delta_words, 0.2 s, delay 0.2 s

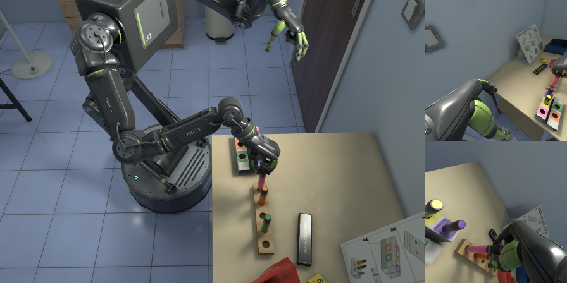R 128 829 484, -3 91 -41, 100 0 -7, 6, tips 15 32 124, 15 62 125, 7 44 64, -9 41 57, -21 41 52. L 212 691 850, -21 90 -38, -88 0 47, 88, tips 15 5 124, 24 -98 125, 6 -98 125, -9 -40 66, -21 -39 60. Base. Camera 967, -2 81 58, 100 3 0

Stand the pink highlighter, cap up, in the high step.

R left 4 up 84 away 51 ccw 5 close 6t502513496i502488496m500501498r499501499l500500500 L right 0 open 1t500500500i500501500m500500500r500500500l500500500 B500500500
